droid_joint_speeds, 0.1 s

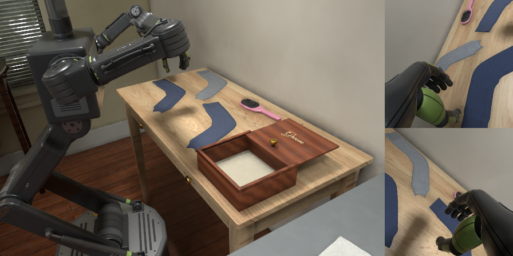R joints 106 1 -89 106 -111 84 -93, 384 136 215, 0 0 -100, 94 35 0, 46, tips 15 17 124, 21 77 126, 4 78 125, -12 78 122, -28 78 109. L joints -16 66 48 108 89 -89 -20, 358 480 180, 0 0 -100, -91 42 0, 45, tips 15 -17 124, 21 -77 126, 4 -78 125, -12 -78 122, -27 -78 109. Torso joints 353. Base. Camera 252 -1089 647, 13 85 -51, 98 -18 -6

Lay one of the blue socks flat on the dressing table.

[-0.20, -0.11, -0.14, 0.04, -0.24, -0.36, -0.28, 0.67, 0.010, 0.156, -0.020, 0.000, -0.093, -0.009, 0.000, -0.070, -0.010, 0.000, -0.029, 0.001, 0.002, -0.030, 0.003, 0.06, 0.06, -0.24, -0.38, 0.29, -0.03, -0.86, 0.67, 0.010, -0.161, -0.020, 0.000, 0.093, -0.009, 0.000, 0.070, -0.010, 0.000, 0.029, 0.001, 0.002, 0.040, 0.003, 0.000, 0.000, 0.000, 0.00]
